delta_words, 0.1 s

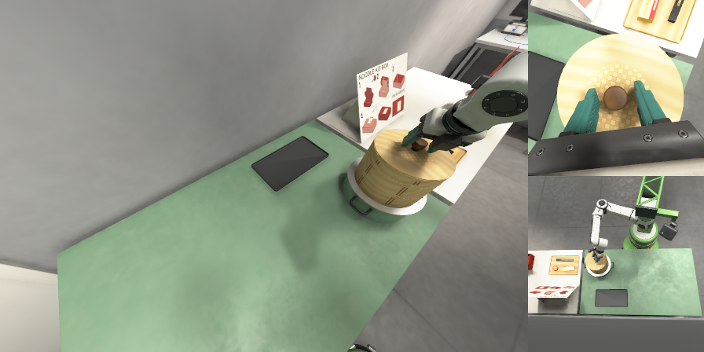R 416 317 356, 20 87 45, 92 -1 -39, 52. Base. Head -24 52. Camera 576, 0 79 61, 100 0 0

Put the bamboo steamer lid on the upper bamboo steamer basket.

R up 3 B500500500 E501500
